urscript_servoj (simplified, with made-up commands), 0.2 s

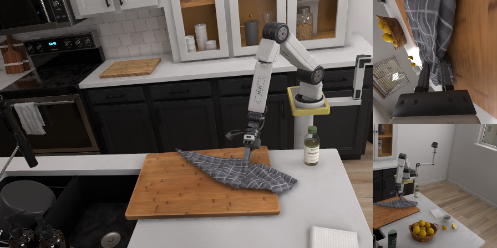R joints 48 36 127 137 42 -76, 485 -288 57, 79 -21 -57, -55 14 -82, 19. Camera 1486 -233 819, -84 -23 -49, -17 97 -16
servoj([0.8368, 0.6274, 2.2221, 2.3970, 0.7307, -1.3310])
rq_move(183)

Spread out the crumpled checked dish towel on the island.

servoj([0.8403, 0.6284, 2.2193, 2.3810, 0.7318, -1.3253])
rq_move(194)
